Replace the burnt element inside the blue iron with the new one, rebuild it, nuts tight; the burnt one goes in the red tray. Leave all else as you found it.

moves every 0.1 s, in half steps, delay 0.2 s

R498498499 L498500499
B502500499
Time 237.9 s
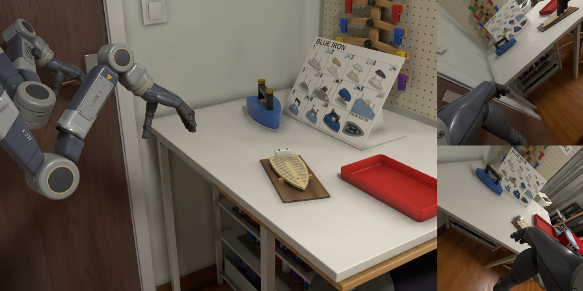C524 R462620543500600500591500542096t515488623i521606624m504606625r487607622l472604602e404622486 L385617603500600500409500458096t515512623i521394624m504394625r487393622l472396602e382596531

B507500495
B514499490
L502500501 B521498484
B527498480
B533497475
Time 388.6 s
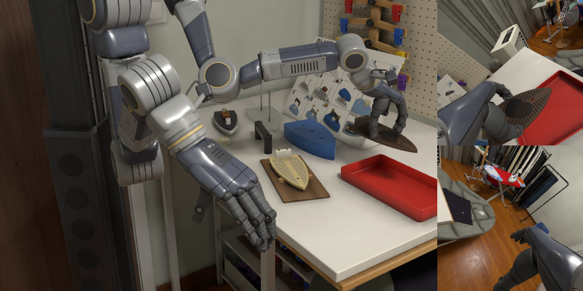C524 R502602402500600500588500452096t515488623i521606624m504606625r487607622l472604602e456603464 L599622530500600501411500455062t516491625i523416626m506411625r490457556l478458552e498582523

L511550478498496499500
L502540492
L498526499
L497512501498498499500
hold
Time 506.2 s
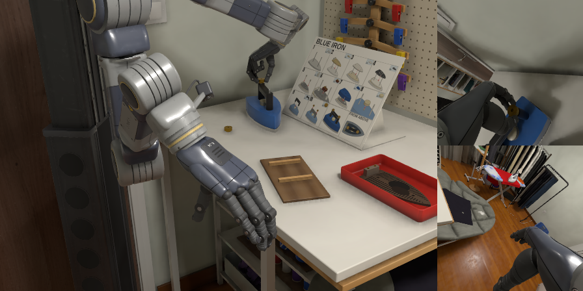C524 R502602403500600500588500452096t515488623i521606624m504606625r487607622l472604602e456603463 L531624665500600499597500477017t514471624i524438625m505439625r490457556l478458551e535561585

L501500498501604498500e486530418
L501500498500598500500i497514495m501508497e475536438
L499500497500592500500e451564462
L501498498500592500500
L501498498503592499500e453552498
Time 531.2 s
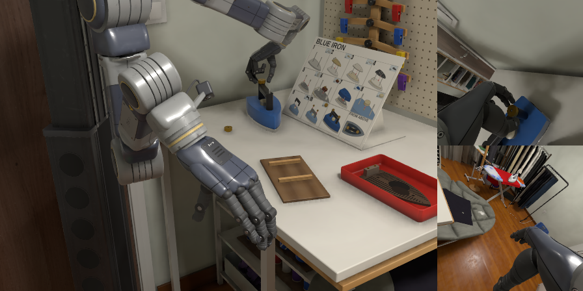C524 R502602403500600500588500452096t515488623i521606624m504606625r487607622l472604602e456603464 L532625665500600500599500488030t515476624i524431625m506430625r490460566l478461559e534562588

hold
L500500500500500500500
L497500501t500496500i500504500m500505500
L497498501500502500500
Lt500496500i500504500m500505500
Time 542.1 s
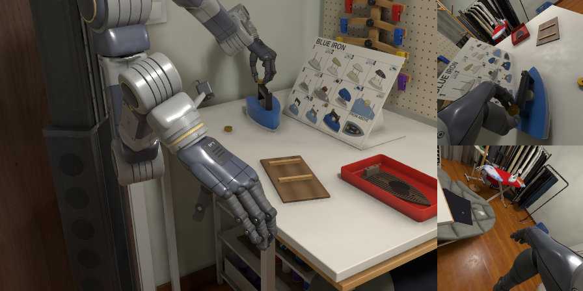C524 R502602403500600500588500452096t515488623i521606624m504606625r487607622l472604602e456603463 L532625665500600500424500566019t519472624i524436626m505440625r490457556l478458551e507576612

L495464496t498508500i500492500m501488500r500502503l500501504
L489462488502490501500t497505500r500502507l501503504e522498484
L485464481502484501500t497502501i500497500m501493501r500500505l501502505e551484470
L476478469500476500500m500499500r500501503l500501502e569472461
L471494459498468499500r500500502l500500502e557482453
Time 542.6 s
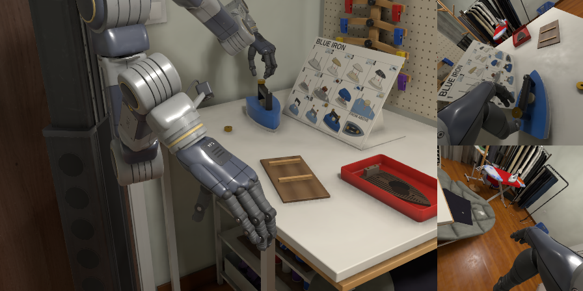C524 R502602403500600500588500452096t515488623i521606624m504606625r487607622l472604602e456603464 L531619664500600501423500563037t518480624i524428626m506428625r490459559l478460554e509575610

L467500456498464499500r500500502l500500502e536498451
L465500458499464502500r500500502e523510453
L464500460499464502500r500500502e515514452
L466500460500466500500t499500500l500500502
L468498461500466500500
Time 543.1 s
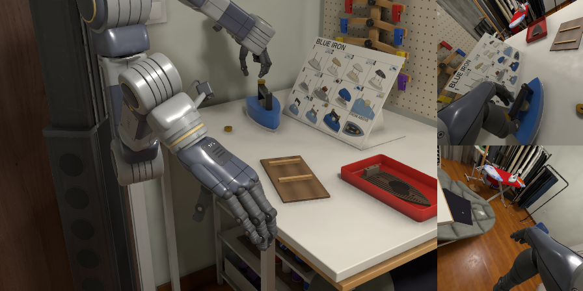C524 R502602403500600500588500452096t515488623i521606624m504606625r487607622l472604602e456603464 L523616654500600501408500538037t516480624i524427625m506427625r490459564l478461558e522573598

L468498461497464501500r500501501
L468498461498464499500
L466500460500466500500r500501501l501500500e513504458
L466500460500466500500
L468500461500464500500
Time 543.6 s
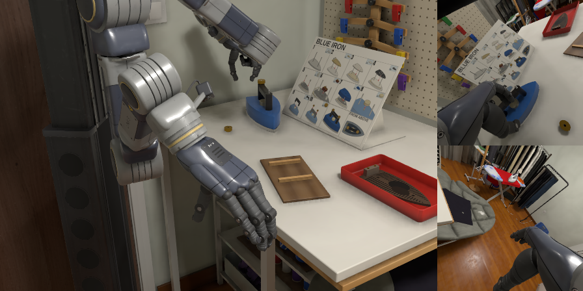C524 R502602403500600500588500452096t515488623i521606624m504606625r487607622l472604602e456603464 L515616643500600500400500505037t515480624i524427625m506427625r490460566l478461559e524576585

L470506461500464500500
L470514463498466499500
L473522466497466501500e516484461
L475530471499464502500
L480538477500464500500
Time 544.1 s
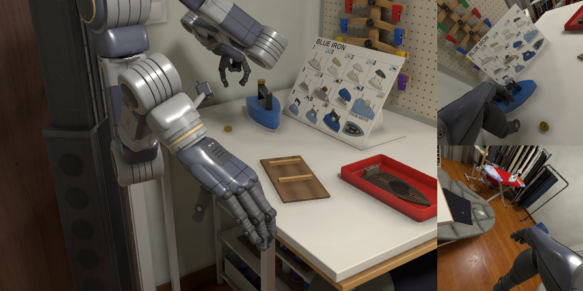C524 R502602403500600500588500452096t515488623i521606624m504606625r487607622l472604602e456603463 L506618633500600501404501471037t515480624i524427625m506427625r490460566l479461559e528576573

L484544483500466500500e511482464
L489546488500466500500e513480466
L492546491500464500500e518474476
L495548496500464500500e519470485
L499548497500466500500e518470491
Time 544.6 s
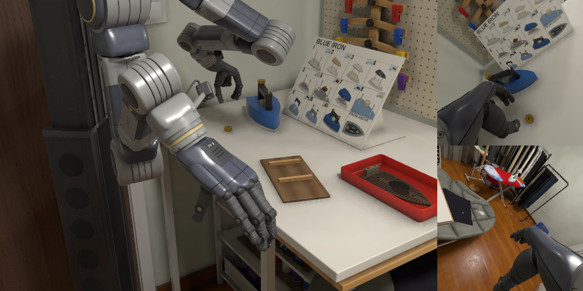C524 R502602402500600500588500452096t515488623i521606624m504606625r487607622l472604602e456603464 L501629627500600500420500440037t515480624i524427625m506427625r490460566l479461559e532570563

L499542497499470502500e516472497
L498534499499476502500
L497518501500486500500
hold
L498500499
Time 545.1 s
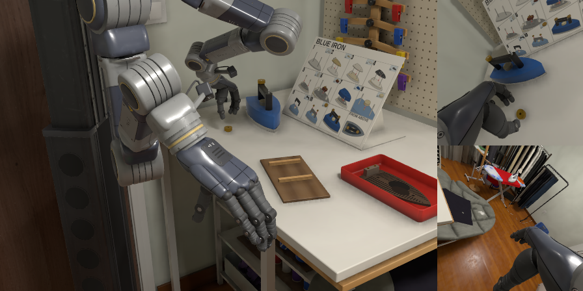C524 R502602403500600500588500452096t515488623i521606624m504606625r487607622l472604602e456603463 L501641626500600500441499419037t515480624i524427625m506427625r490460566l479461559e536564561

hold
L498502499
L497512503
L498528506
L498540506
L496542505e491516508
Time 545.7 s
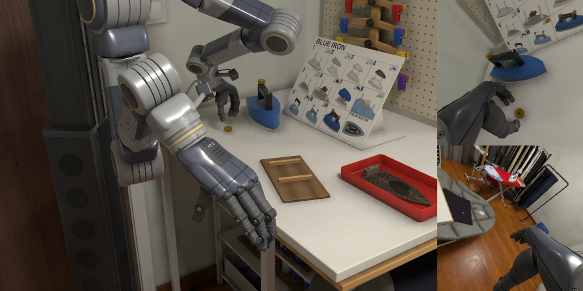C524 R502602402500600500588500452096t515488623i521606624m504606625r487607622l472604602e456603463 L501643626500600500443500418037t515480624i524427625m506427625r490460566l479461559e536564561

L497534503
L497524501
L498512499
hold
hold
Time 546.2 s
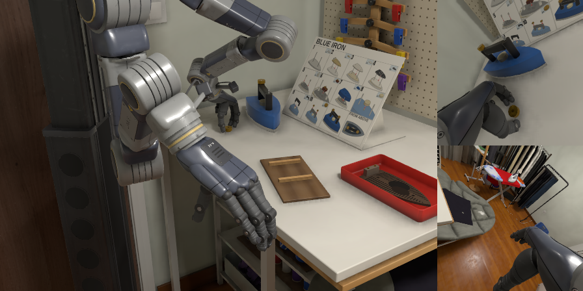C524 R502602403500600500588500452096t515488623i521606624m504606625r487607622l472604602e456603464 L501653627500600500443500418037t515480624i524427625m506427625r490460566l479461559e533569563

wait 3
L500498500
hold
hold
L497500501
hold
Lt500495500i500505500m500505500
hold
Lt500495500
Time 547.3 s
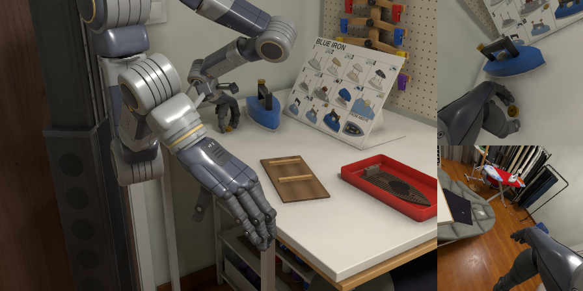C524 R502602403500600500588500452096t515488623i521606624m504606625r487607622l472604602e456603464 L501653627500600500443500418037t515480624i524427625m506427625r490460566l479461559e533569563

Lt500495500i500505500m500505500
Lt500496500i500505500m500505500
Lt500496500
Lt500495500i500505500m500505500
Lt500500499i499500500m500505500
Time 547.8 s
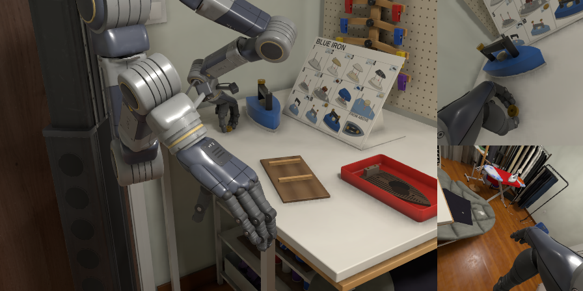C524 R502602403500600500588500452096t515488623i521606624m504606625r487607622l472604602e456603464 L501653627500600500443500418023t515473624i524434625m506435625r490460566l479461559e533569563

Lt500495499i499502499m500502499
Lt501487496i499505498m500504497r500500498l500500498
Lt502482495i499507498m500505497r500500497
Lt502484495l501500497
L498492499500496500500t501486496i499508498m500506498r500500497
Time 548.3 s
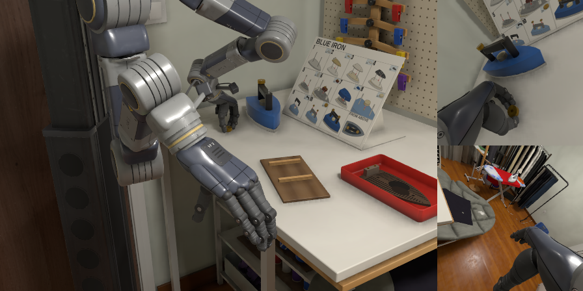C524 R502602403500600500588500452096t515488623i521606624m504606625r487607622l472604602e456603464 L501653627500600500443500418020t515472624i523436625m506437625r490460566l479461559e533569563

L498476499500492500500r500500497l501499497
L498458499500484500500t501486496m500507497
L500446500500474500500r500500497l500500498e533440502
L500442500500466500500t502485496i498509497r500500497l500500498e536424505
L499440502500464500500t502484495m500508497l500500498e533416502
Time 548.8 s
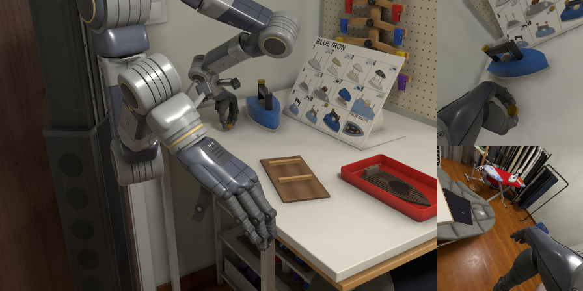C524 R502602403500600500588500452096t515488623i521606624m504606625r487607622l472604602e456603464 L501648627500600500449500414018t515470624i524436625m506437625r490460561l479460555e536564562

L499440502500464500500t502482495i498510497m500509497r500499498l500499498e531408501
L502440501500464500500t502480494i498511497e523406501
L506440502500464500500r499499499l500499499e516398501
Re500500500 L511442505500464500500m499509496r499499499l500499499e510390501
L517444507500464500500e502384501
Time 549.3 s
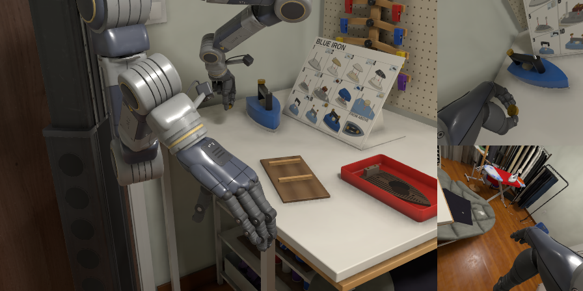C524 R502602403500600500588500452096t515488623i521606624m504606625r487607622l472604602e456603464 L501632627500600500480500402018t515470624i524436625m506437625r491459558l479460552e544541563

L525448508500464500500
L534456511500464500500r500499499
L544468514499464502500
L550480515499464502500
L553492517500464500500
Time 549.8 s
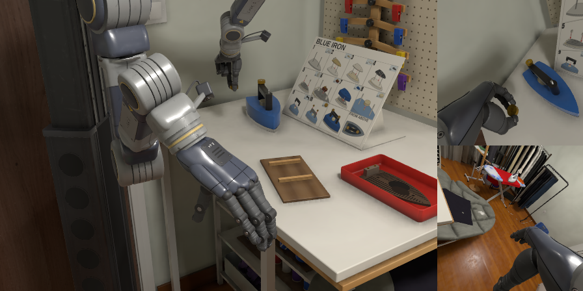C524 R502602403500600500588500452096t515488623i521606624m504606625r487607622l472604602e456603463 L508617629500600500515500401017t515470624i524436626m505438625r490459557l478459551e543511563

L553498517500464500500
L553500517500464500500
L553498517500464500500e504510501
L553498517500464500500e509526492
L550500514499468502500e511536493
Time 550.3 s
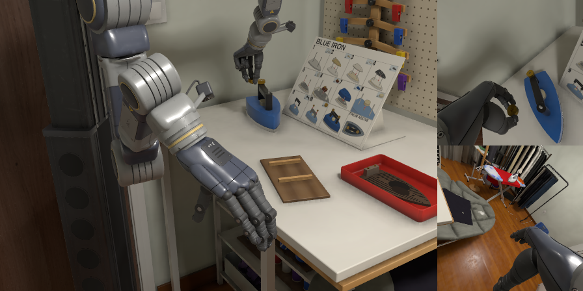C524 R502602403500600500588500452096t515488623i521606624m504606625r487607622l472604602e456603463 L523615634500600500548500412017t515470624i524436626m505438625r490458556l478459551e541502563

L540500512500474500500e510536495
L525500508500482500500e508526496
L510498503e504516501
hold
hold
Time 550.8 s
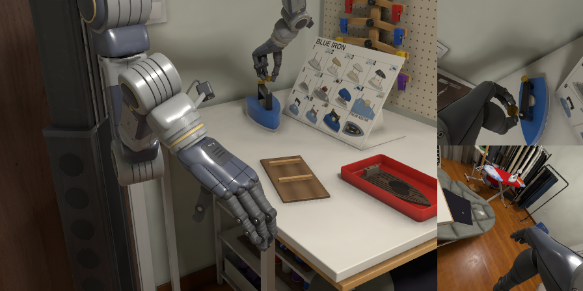C524 R502602403500600500588500452096t515488623i521606624m504606625r487607622l472604602e456603464 L536615637499600500570500429017t515470624i524436626m505438625r490458556l478459551e543510562

hold
hold
L496510499
L496520499501498498500e505524497
L496526499e506534494
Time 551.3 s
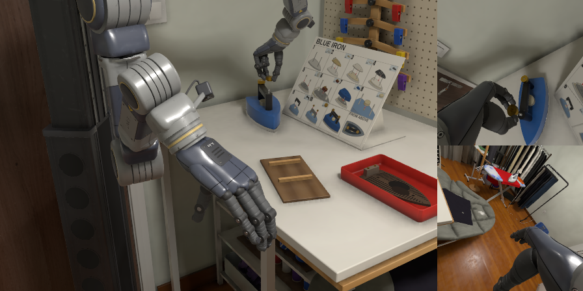C524 R502602403500600500588500452096t515488623i521606624m504606625r487607622l472604602e456603464 L536614637499600500570500429017t515470624i524436626m505438625r490458556l478459551e543510562

L496526499e505530491
L496520499
L496514499
L496510499
L498508499
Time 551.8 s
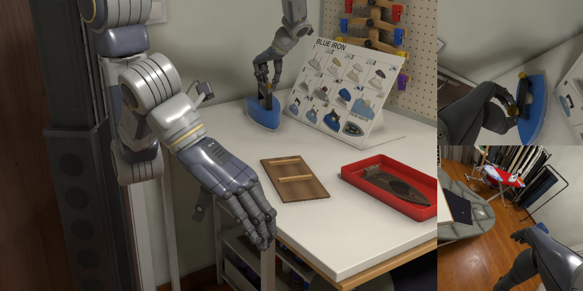C524 R502602403500600500588500452096t515488623i521606624m504606625r487607622l472604602e456603464 L536621637500600500571500430017t515470624i524436626m505438625r490458556l478459551e544517561

hold
hold
hold
hold
L497502501500502500500
L496506501500504500500
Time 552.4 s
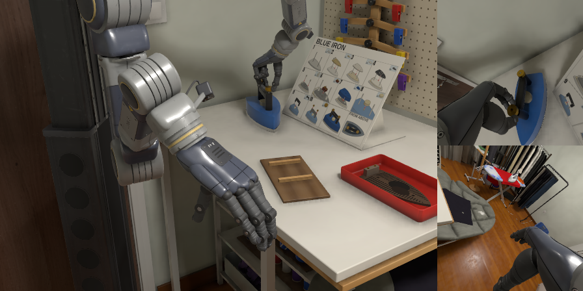C524 R502602403500600500588500452096t515488623i521606624m504606625r487607622l472604602e456603464 L535623637500600500571500430017t515469624i524436626m505438625r490458556l478459551e545519561

L496506499500506500500
L496504499500516500500
L496502501500550500500
L497500501501586498500
L497500503500604500500
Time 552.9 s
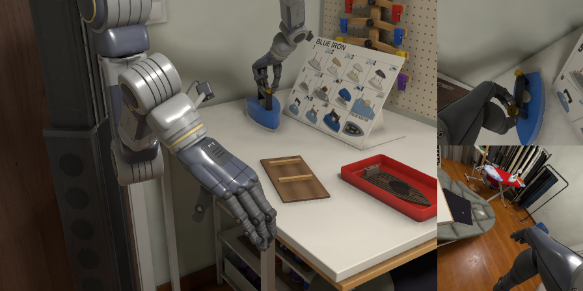C524 R502602403500600500588500452096t515488623i521606624m504606625r487607622l472604602e456603464 L535624637500600500562500422017t515470624i524437625m505438625r490458556l478459551e545519561

L497500503500608500500
L499498504500608500500t500480493i498511496m501507497r500499499e495486572
L501498504501606498500e502526549
L499498502501606498500
L498498499498606499500
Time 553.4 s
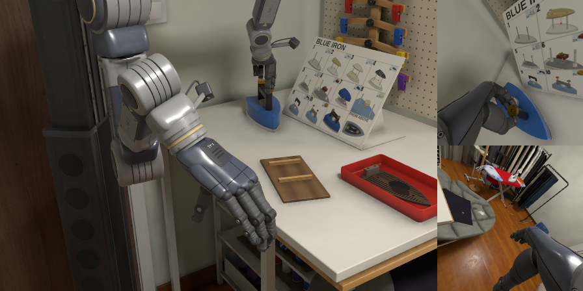C524 R501602403500600500588500452096t515488623i521606624m504606625r487607622l472604602e456603463 L535624637499600500468500405018t515471624i523437625m506439624r490458556l478459551e544511571

L498500499498608499500e495558563
L498500499500608500500e492552560
L498498499501606498500
L498498499499606497500e485552550
L498498499498606499500e481546547
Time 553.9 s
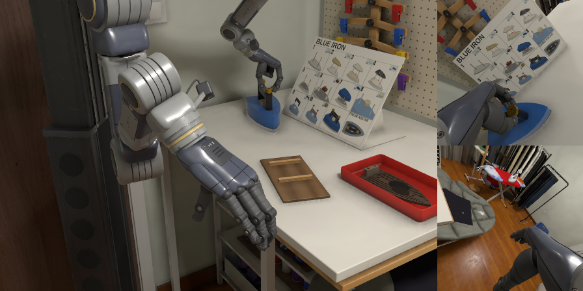C524 R502602403500600500588500452096t515488623i521606624m504606625r487607622l472604602e456602464 L535625637499600501402499478018t514470624i523437625m506438625r490457556l478459551e543526585

L498498499500606500500
L498498499500606500500e485544522
L498498499500606500500e488532519
L496498499500606500500
L496498499500598500500t503480494
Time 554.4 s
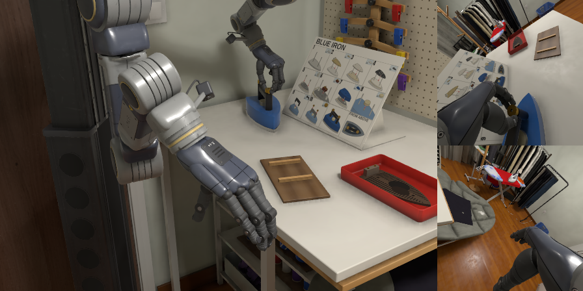C524 R502602403500600500588500452096t515488623i521606624m504606625r487607622l472604602e456602464 L535625637500600500431499572018t514470624i523437625m506437625r490457556l478459551e539539595

L496498499500560500500
hold
hold
L496498499500496500500t502485496i499508498m500507498
L496498499500494500500t501495499i500503499m500502499
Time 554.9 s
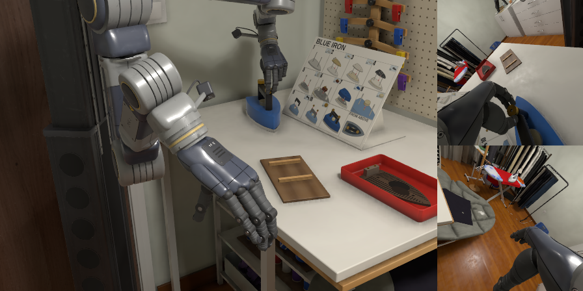C524 R502602403500600500588500452096t515488623i521606624m504606625r487607622l472604602e456603463 L535625637500600500482500598018t514470624i523437625m506437625r490457556l478459551e537546595

L496498499500492500500t500501500i500499500m500499500e501488504
L496498499500488500500t500502500i500498500m500498500e501488503
L496498499500478500500t500503500i499496500m500497500
L499498497500464500500t501504500i499496500m500496500
L501498498501436498500
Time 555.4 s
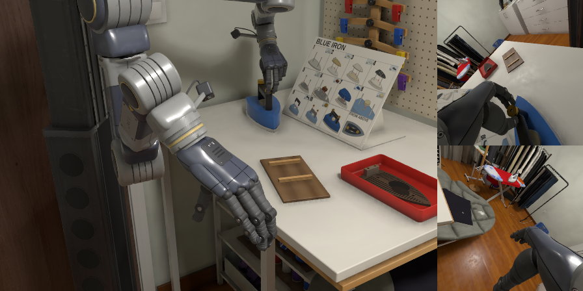C524 R502602403500600500588500452096t515488623i521606624m504606625r487607622l472604602e456603464 L535625637499600500475500597022t513472624i524435625m506435625r490457556l478459551e537545596

L500498500503410499500r500500501l500500501e509470492
L498496499500398500500m500499500r500501504l500500503e512458489
L499498497500396500500i501499500m500499500r500503505l500501503
L499498497500398500500t501500500r500502506l501502506e514460475
L498498499500400500500r500500504l500501503e516452467
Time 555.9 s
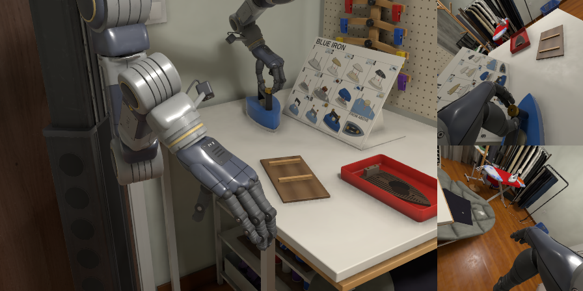C524 R502602403500600500588500452096t515488623i521606624m504606625r487607622l472604602e456603464 L535624637500600500415500553029t514476624i523431625m506432625r490458558l478459553e539538595

L498498499500400500500r500500504l500500503e517450459
L497498497500398500500l500500502e521472433
L497498497502398501500r500500502e522494402
L499500497502400501500r500500502e519498386
L500498500502398501500l500500501
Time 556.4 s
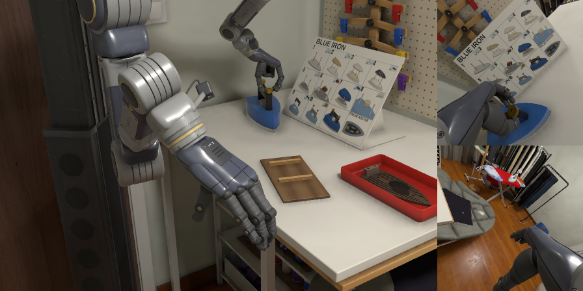C524 R502602403500600500588500452096t515488623i521606624m504606625r487607622l472604602e456603463 L535624637500600499409499458030t515476624i524431625m506431625r490460564l478460558e543528584

L499498502502398501500
L499500502500398500500
L501500503500400500500l501501501
L501498503501400503500
L503498503501398503500e494470519
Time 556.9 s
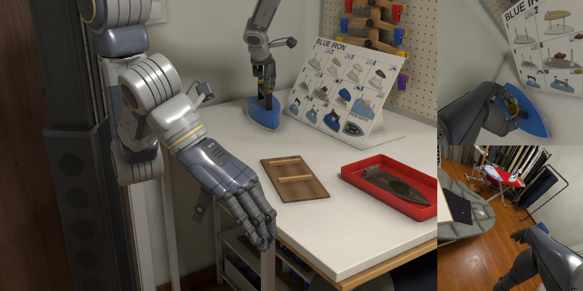C524 R502602402500600500588500452096t515488623i521606624m504606625r487607622l472604602e456603464 L535624637501600499485499401030t515476624i524430625m506431625r490460566l478460559e545518564

L503498503500398500500e500496515
L502498501500406500500e505526510
L502500501499442502500
L500500500e503514499
hold
